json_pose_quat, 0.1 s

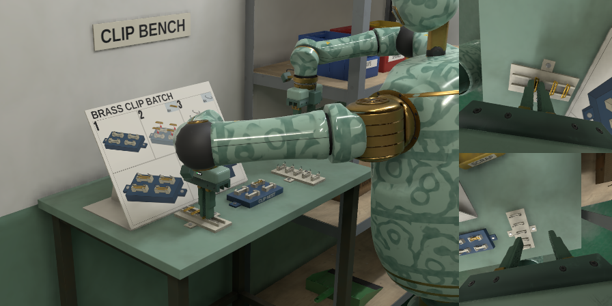R 561 -208 131, 0 -1 -100, 1 -100 1, 52. L 514 236 28, 0 0 -100, 100 1 0, 9. Base. Camera -453 1203 661, 64 -69 -33, -73 -68 0
{"right": {"position": [0.561, -0.208, 0.131], "rotation": [0.005, 1.000, 0.006, -0.001], "gripper": 0.052}, "left": {"position": [0.514, 0.236, 0.028], "rotation": [0.001, 0.703, 0.711, -0.001], "gripper": 0.009}, "base": [0.000, 0.000, 0.000]}

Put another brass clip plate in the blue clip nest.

{"left": {"position": [0.514, 0.235, 0.037], "rotation": [0.001, 0.704, 0.711, -0.001]}}
